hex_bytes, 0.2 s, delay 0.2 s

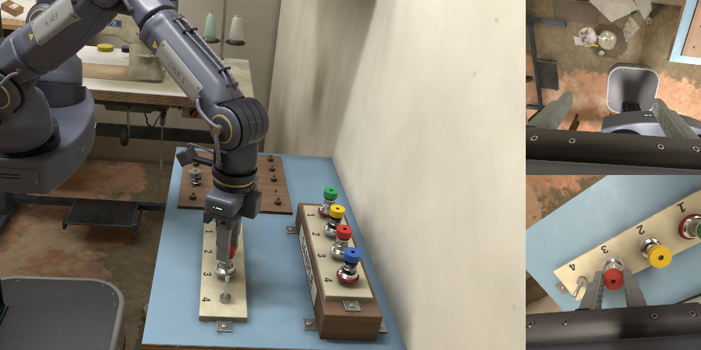R -2 533 760, 0 100 0, 35 0 94, 26. L -201 327 1464, 0 100 0, 9 0 -100, 110. Base. Camera 1451, 5 46 89, 99 -11 0

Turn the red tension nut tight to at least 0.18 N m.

8008048007FF7FE326A1B800800800800800800000800800800
